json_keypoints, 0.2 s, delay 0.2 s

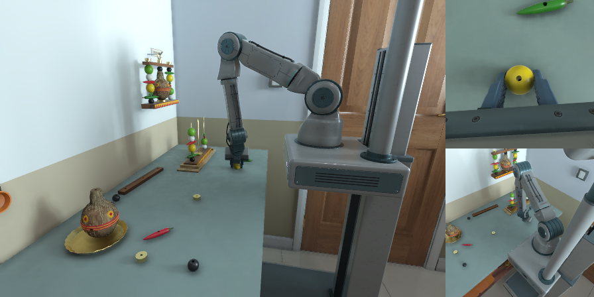R 386 -234 21, 8 -57 -82, -99 -14 0, 37. Base. Camera 229 862 434, 20 -94 -28, -98 -21 1
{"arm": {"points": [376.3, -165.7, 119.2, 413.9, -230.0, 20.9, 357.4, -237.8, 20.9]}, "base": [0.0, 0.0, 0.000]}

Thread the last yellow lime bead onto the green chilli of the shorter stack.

{"arm": {"points": [377.6, -167.9, 146.1, 412.7, -232.4, 47.8, 362.3, -239.7, 47.8]}, "base": [0.1, 0.0, 0.000]}
